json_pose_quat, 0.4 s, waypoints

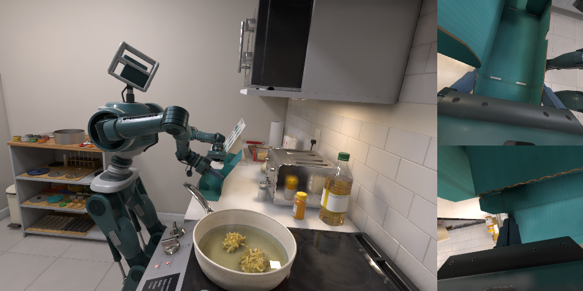R 497 -85 73, 87 -1 -49, 2 100 1, 1. L 456 109 21, 0 -62 -79, -100 1 -1, 110. Base. Camera 537 -1083 470, -6 97 -24, 100 7 6
{"right": {"position": [0.497, -0.085, 0.073], "rotation": [0.507, 0.009, 0.862, -0.002], "gripper": 0.001}, "left": {"position": [0.456, 0.109, 0.021], "rotation": [0.229, 0.663, -0.674, 0.232], "gripper": 0.110}, "base": [0.000, 0.000, 0.000]}

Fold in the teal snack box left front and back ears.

{"right": {"position": [0.498, -0.086, 0.073], "rotation": [0.505, 0.010, 0.863, -0.001], "gripper": 0.022}, "left": {"position": [0.456, 0.107, 0.017], "rotation": [0.229, 0.662, -0.676, 0.231], "gripper": 0.106}}
